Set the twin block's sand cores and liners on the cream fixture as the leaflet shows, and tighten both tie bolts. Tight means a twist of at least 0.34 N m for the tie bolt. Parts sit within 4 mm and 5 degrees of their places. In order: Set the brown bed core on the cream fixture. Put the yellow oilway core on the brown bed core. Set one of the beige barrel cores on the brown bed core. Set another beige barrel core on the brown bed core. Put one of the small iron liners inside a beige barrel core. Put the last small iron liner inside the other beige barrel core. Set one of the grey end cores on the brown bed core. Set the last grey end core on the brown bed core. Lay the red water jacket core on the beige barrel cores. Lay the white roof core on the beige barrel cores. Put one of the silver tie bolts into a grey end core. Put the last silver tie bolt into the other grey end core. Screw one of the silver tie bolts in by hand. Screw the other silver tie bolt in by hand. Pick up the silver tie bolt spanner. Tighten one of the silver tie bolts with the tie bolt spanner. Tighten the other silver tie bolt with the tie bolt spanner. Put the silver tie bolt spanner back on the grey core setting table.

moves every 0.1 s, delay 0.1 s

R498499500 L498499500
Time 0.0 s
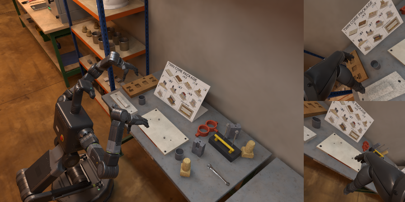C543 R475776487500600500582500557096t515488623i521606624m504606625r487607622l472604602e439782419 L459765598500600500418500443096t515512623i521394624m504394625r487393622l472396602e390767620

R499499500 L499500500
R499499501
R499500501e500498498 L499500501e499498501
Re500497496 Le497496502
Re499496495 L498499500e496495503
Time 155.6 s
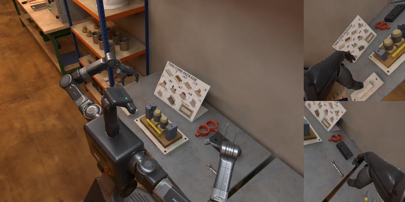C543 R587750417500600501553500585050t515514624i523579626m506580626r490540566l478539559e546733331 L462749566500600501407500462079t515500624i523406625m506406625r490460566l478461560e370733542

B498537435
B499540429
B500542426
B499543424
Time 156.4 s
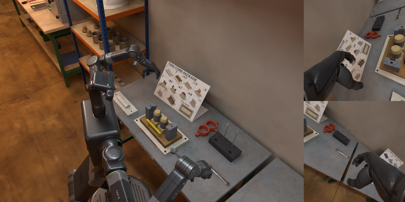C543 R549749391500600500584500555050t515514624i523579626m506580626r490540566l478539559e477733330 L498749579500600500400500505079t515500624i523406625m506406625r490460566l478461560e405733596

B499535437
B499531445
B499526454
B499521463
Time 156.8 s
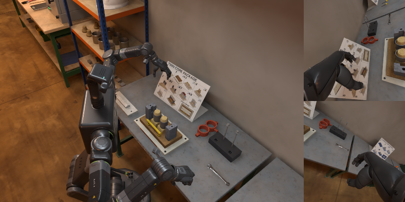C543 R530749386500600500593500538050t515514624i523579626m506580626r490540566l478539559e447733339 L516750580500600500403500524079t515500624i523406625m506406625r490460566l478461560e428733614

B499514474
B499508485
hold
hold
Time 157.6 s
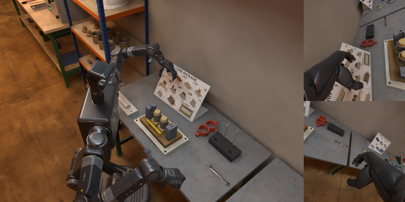C543 R521750384500600500595500530050t515514624i523579626m506580626r490540566l478539559e434733345 L524749578500600501405500532079t515500624i523406625m506406625r490460566l478461560e439733620

L510491492500504500500t500495500i500506500m500505500
L522497481500508500500
L533506473500511500500t500495500i500505500m500505500
L542512468500514500500t500498500i500502500m500501500
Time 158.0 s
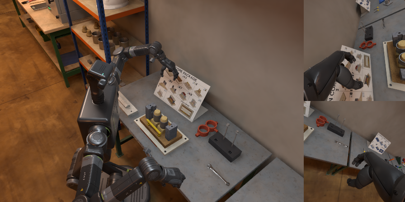C543 R521749384500600500595500530050t515514624i523579626m506580626r490540566l478539559e434733345 L528748575500600500407500538071t515497624i523411625m506410625r490460566l478461560e445731620

L547512467500516500500t500491500i500505500m500505499r500500498l501499499
L547513467500515500500t500498500i500501500m500501500r499500500l501500500
L546515467500514500500i500499500
L545519468500512499500t500503500r500500501e544500478
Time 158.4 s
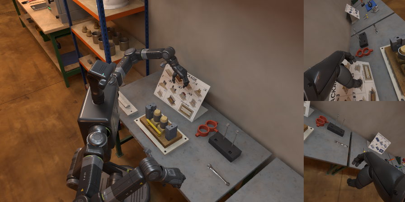C543 R521749384500600500595500530050t515514624i523579626m506580626r490540566l478539559e434733345 L547753562499600500418499557061t515490624i523415625m506414625r490460565l479461559e466730614

L544523469500510499500
L542525471500508499500
L541529471500507500500
L540532472500506499500
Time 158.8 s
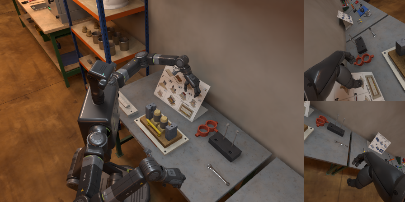C543 R521750384500600500595500530050t515514624i523579626m506580626r490540566l478539559e434733345 L565762548499600500427499569065t515493624i523413625m506413625r490460566l479461560e484732603

L539534474500506499500
L537536475500506499500
L535538476500505499500
L532541479500505499500e525517460
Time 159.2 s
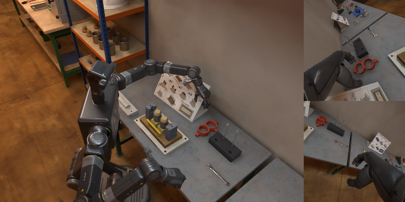C543 R521750384500600500595500530050t515514624i523579626m506580626r490540566l478539559e434733345 L582776537499600500434499575065t515493624i523413625m506413625r490460566l479461560e499738588

L529546481500505499500e522518458
L524549484500504499500e518521458
L519550488500503499500e513522459
L512544494
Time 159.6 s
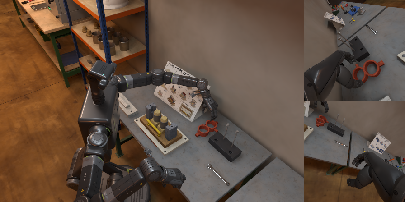C543 R521750384500600500595500530050t515514624i523579626m506580626r490540566l478539559e434733345 L594795528498600500440499580065t515493624i523413625m506413625r490460566l479461560e508745570

L505535498500501499500
L501520501
hold
hold
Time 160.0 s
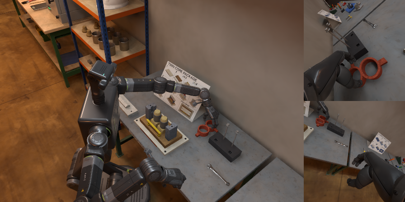C543 R521750384500600500595500530050t515514624i523579626m506580626r490540566l478539559e434733345 L597810526499600500441499581065t515493624i523413625m506413625r490460566l479461560e511752560

hold
hold
hold
hold
L498498502
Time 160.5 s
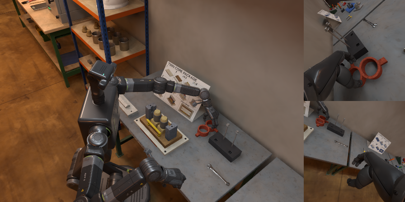C543 R521750384500600500595500530050t515514624i523579626m506580626r490540566l478539559e434733345 L597811526499600500441499581065t515493624i523413625m506413625r490460566l479461560e511752560

hold
hold
hold
hold
L499507500
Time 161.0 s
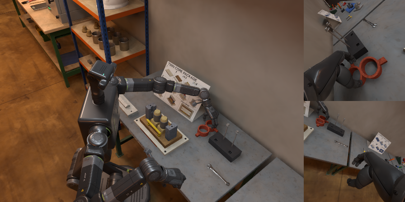C543 R521750384500600500595500530050t515514624i523579626m506580626r490540566l478539559e434733345 L597810526499600500441499581065t515493624i523413625m506413625r490460566l479461560e510752561

L498516499
L498521500
L498519501
L499511501
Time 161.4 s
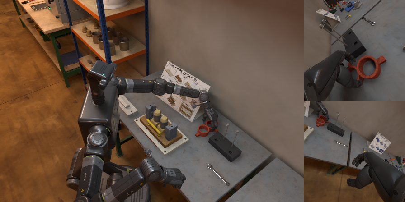C543 R521750384500600500595500530050t515514624i523579626m506580626r490540566l478539559e434733345 L597816526499600500441499581065t515493624i523413625m506413625r490460566l479461560e510755558

hold
L499499501
Lt500497500i500503500m500503500
Lt500495500i500505500m500505500
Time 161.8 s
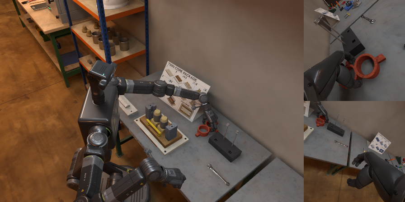C543 R521750384500600500595500530050t515514624i523579626m506580626r490540566l478539559e434733345 L597819525499600500441500581065t515493624i523413625m506413625r490460566l479461560e510756557

Li500505500m500505500
Lt500496500i500505500m500505500
Lt500496500i500505500m500500499
Lt500496500i500505500m500499500
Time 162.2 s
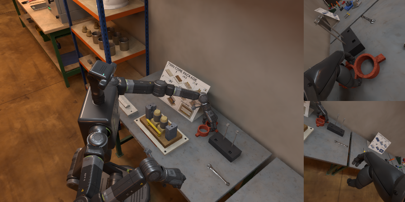C543 R521750384500600500595500530050t515514624i523579626m506580626r490540566l478539559e434733345 L597819526499600500441499581056t515488625i523418625m507417626r490460566l479461560e510756557

Lt500496500i500505500
Lt500496500i500505500
Lt500496500i501500500
Li500501500m500502500r500500499
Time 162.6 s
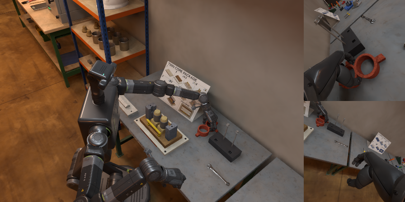C543 R521750384500600500595500530050t515514624i523579626m506580626r490540566l478539559e434733345 L597819526499600500441499581050t515484625i524423625m507416625r490460566l479461560e510756557

Lt500491498i500505499m500506499r500500497l500500498
Lt500484497i499509499m500509498
Li499509499r500500497l501500497
Lt500484497i499510498m499509498r500500497l501499497
L499493501r500500497
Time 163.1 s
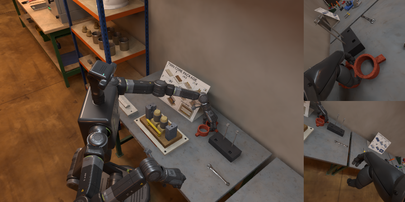C543 R521750384500600500595500530050t515514624i523579626m506580626r490540566l478539559e434733345 L597819526499600500441499581044t516481624i523425625m507419625r490460563l479461557e510756557

L499482501500501499500m499508499r500500497l500500498
L497467502499503499500i500509499r500500497l500500498
L494453504499506500500
L489446508500510500500t500483497r500499497l500499498e499474520
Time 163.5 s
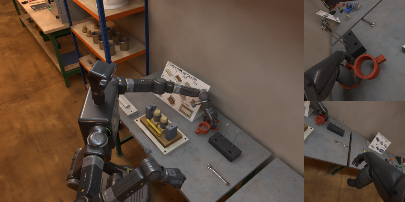C543 R521750384500600500595500530050t515514624i523579626m506580626r490540566l478539559e434733345 L596811526500600500443500583044t515481624i523426625m507420625r491460560l479461554e510754561

L482446511500514500500e497474523
L475450514500517500500
L471454515500519501500r499499499l500499498
L467459515500520501500
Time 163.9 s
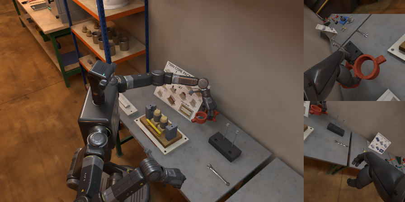C543 R521750384500600500595500530050t515514624i523579626m506580626r490540566l478539559e434733345 L589790531500600501462500592043t515481624i523426625m507420625r491459557l479460553e508745571

L463463513499521501500
L459467511499520501500t501484497r500498499l500499499
L454469509500520501500e484490526
L450472508500520501500e482490527
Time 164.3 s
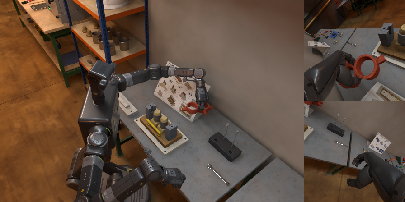C543 R521750384500600500595500530050t515514624i523579626m506580626r490540566l478539559e434733345 L573776535500600500490500599043t515481624i523426625m507420625r490458556l478458551e503740582

L447475507500520501500
L446481506499520501500
L446486505499521501500
L448492503500521501500
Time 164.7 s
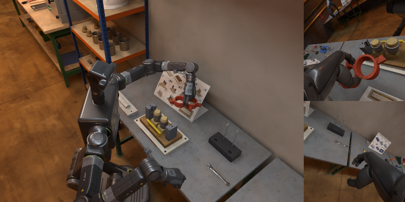C543 R521750384500600500595500530050t515514624i523579626m506580626r490540566l478539559e434733345 L552766538500600501518499598043t515481624i523426625m507420625r490457556l478458550e495738593

L450496500500521501500e483502516
L454499496500520501500e487500512
L457501490500520501500e492502507
L461502484500520501500e499502501
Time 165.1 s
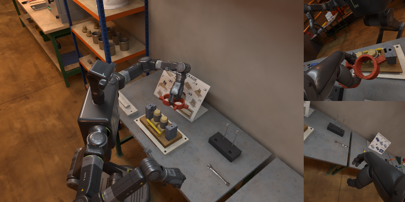C543 R521750384500600500595500530050t515514624i523579626m506580626r490540566l478539559e434732345 L532766537501600501546498589043t515481624i523426625m507420625r490457556l478458550e488738600

L464502478499520502500
L468504476499520501500
L471507475500520501500
L478511480500517501500
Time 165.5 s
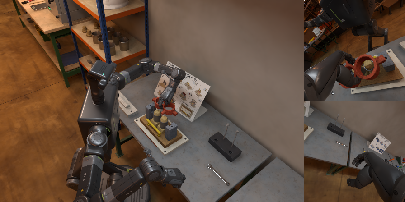C543 R521750384500600500595500530050t515514624i523579626m506580626r490540566l478539559e434733345 L517767528501600501570499572043t515481624i523426625m507420625r490457556l478458550e489740599

L486515488500513501500
L493514495499508500500
hold
L499500500500501500500
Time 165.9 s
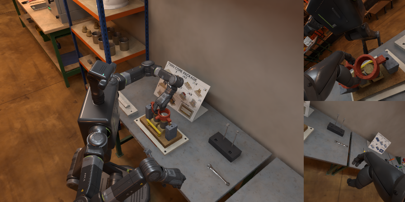C543 R521750384500600500595500530050t515514624i523579626m506580626r490540566l478539559e434733345 L512773523500600501580499559043t515481624i523426625m507420625r490457556l478458550e492743595

hold
hold
L500500500499498500500t502484497i501508499m498508499
L501501500499497500500
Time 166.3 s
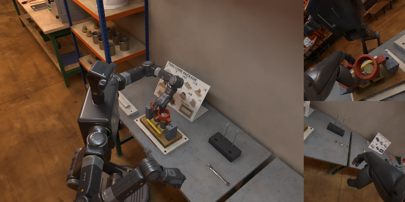C543 R521750384500600500595500530050t515514624i523579626m506580626r490540566l478539559e434733345 L512773523500600501581499559043t515481624i523426625m507420625r490457556l478458550e493743595

L501501500499497500500
L500500499499498500500
hold
L500499500500499500500
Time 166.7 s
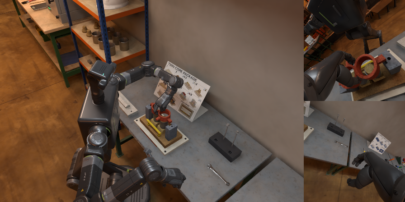C543 R521750384500600500595500530050t515514624i523579626m506580626r490540566l478539559e434733345 L513774522500600500578500562044t516481624i523426626m506420626r490457556l478458550e492744595

hold
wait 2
L499499501
L499502501
L499504501
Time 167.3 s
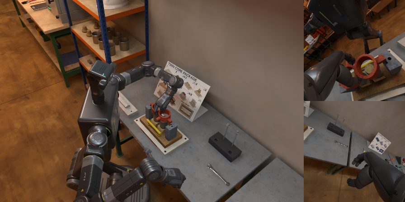C543 R521750384500600500595500530050t515514624i523579626m506580626r490540566l478539559e434733345 L513774522500600500578500563044t516481624i523426626m506420626r490457556l478458550e492744595

L499504501
L499504502
L499504502
L499504501
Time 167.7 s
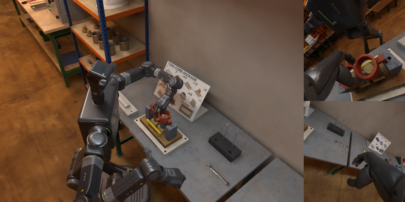C543 R521750384500600500595500530050t515514624i523579626m506580626r490540566l478539559e434733345 L512776522500600500578500563044t516481624i523426626m506420626r490457556l478458550e491745596

L499504501
L499504501
L500504501
L500503501
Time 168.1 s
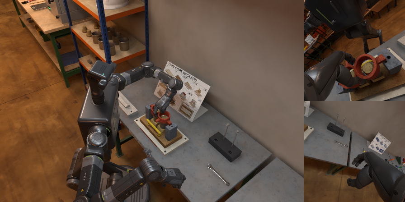C543 R521750384500600500595500530050t515514624i523579626m506580626r490540566l478539559e434733345 L512779523500600500578500563044t516481624i523426626m506420626r490457556l478458550e491746596

hold
hold
hold
hold
L499506501t500484497m499508498
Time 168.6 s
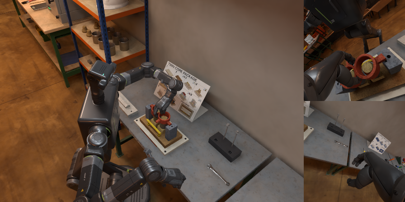C543 R521750384500600500595500530050t515514624i523579626m506580626r490540566l478539559e434733345 L512780522500600500578500563044t515481624i523426626m506420626r490457556l478458550e491746596

L499514501e498503501
L499518502e497505502
L499517502e497505502
L499515502
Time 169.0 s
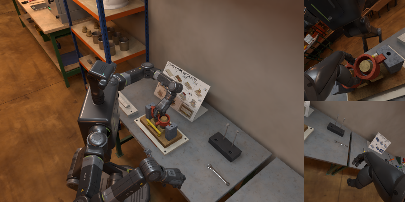C543 R521750384500600500595500530050t515514624i523579626m506580626r490540566l478539559e434732345 L512786523500600500578500563043t514481624i523426626m507420626r490457556l478458550e490748596

L499512501
L499508501
L499505501
L499503501
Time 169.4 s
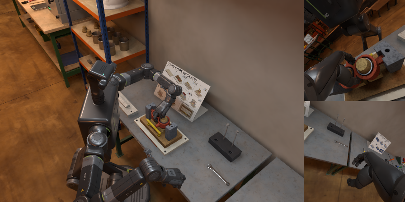C543 R521750384500600500595500530050t515514624i523579626m506580626r490540566l478539559e434733345 L512791523500600500578500563043t514481624i523426626m507420625r490457556l478458550e490750596

hold
hold
L500499501500500500500
hold
Lt502484497i500508498
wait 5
Lt502488498i500506499m499505499
Lt500497500i500502500m500502500
Lt500501500i500499500m500499500
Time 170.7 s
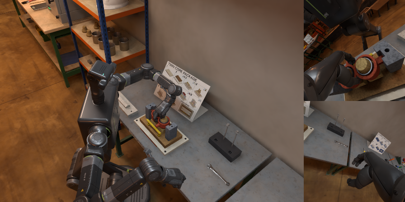C543 R521750384500600500595500530050t515514624i523579626m506580626r490540566l478539559e434733345 L512791523500600500578500563044t515482624i523426625m507420625r490457556l478458550e489750596

Lt500501500i500498500m500499500
Lt500502500i500498500m500498500
Lt500502500i500497500m500497500
Lt500507500i500492500m499493500r500501502l500501501
Lt501509500i501491500m499492500r500502504l500501503
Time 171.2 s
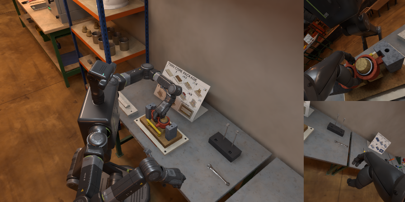C543 R521750384500600500595500530050t515514624i523579626m506580626r490540566l478539559e434733345 L512791523500600500578500563050t514485624i523423625m507417625r490457556l478458550e489750596

Lt501507500m500496500r500501503l501502506
Lt501503500m500501500r500501506l501501504
L500498501m500503500r500501505
L500490501m500503500r500500504l500500502
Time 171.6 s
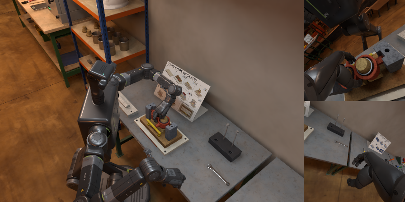C543 R521750384500600500595500530050t515514624i523579626m506580626r490540566l478539559e434733345 L512791523500600500578500563064t515492624i524415625m506413625r490459561l479460556e489750596

L500480501r500500502
L500472501500497500500r500500502
L501465503500493501500l500500502
L503458506500487501500
